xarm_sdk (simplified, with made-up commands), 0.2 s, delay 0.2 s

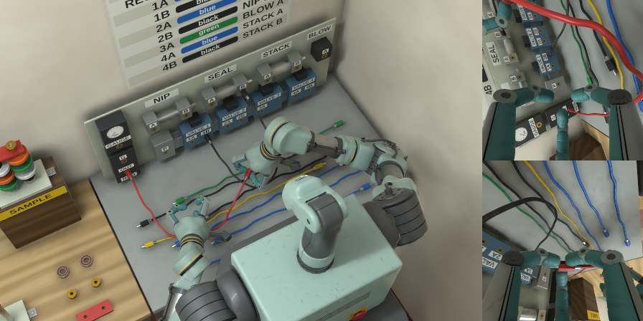R 462 -99 159, 23 28 -93, -43 89 16, 13, tips 0 -13 130, 12 6 131, -16 8 132. L 454 80 140, 82 -38 -43, -51 -14 -85, 29, tips 0 23 133, 20 -11 132, -19 -11 132. Base. Camera -333 335 1761, 45 -23 -86, -47 -88 -1
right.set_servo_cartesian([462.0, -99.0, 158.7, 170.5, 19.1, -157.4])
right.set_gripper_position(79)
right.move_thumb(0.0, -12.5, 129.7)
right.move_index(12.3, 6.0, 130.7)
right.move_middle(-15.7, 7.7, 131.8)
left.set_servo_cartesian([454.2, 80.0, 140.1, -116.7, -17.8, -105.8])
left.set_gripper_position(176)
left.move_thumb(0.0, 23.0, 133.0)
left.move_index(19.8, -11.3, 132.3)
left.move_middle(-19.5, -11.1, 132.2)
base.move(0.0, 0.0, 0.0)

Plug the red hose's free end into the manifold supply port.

right.set_servo_cartesian([529.7, -8.4, 172.9, 171.4, 13.2, -147.1])
right.set_gripper_position(0)
right.move_thumb(0.0, -8.8, 127.6)
right.move_index(4.3, 7.7, 126.6)
right.move_middle(-2.8, -0.5, 122.8)
left.set_servo_cartesian([454.2, 80.5, 140.0, -116.7, -17.8, -105.8])
left.set_gripper_position(177)
left.move_index(20.1, -11.3, 132.4)
left.move_middle(-19.8, -11.0, 132.2)
base.move(0.0, 0.1, 0.0)
